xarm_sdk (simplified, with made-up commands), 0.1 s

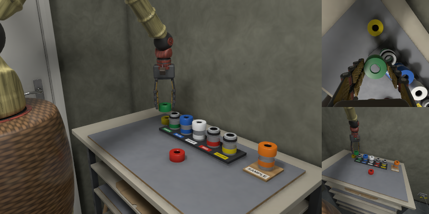R 705 141 998, 0 0 -100, 76 -65 0, 57. Base. Camera -14 -751 1360, 58 75 -31, 78 -62 -3
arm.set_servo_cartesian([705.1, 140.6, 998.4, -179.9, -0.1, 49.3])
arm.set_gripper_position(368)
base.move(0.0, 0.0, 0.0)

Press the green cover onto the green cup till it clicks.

arm.set_servo_cartesian([735.2, 122.3, 1000.6, -180.3, -0.3, 49.3])
arm.set_gripper_position(313)
base.move(0.1, 0.1, 0.0)
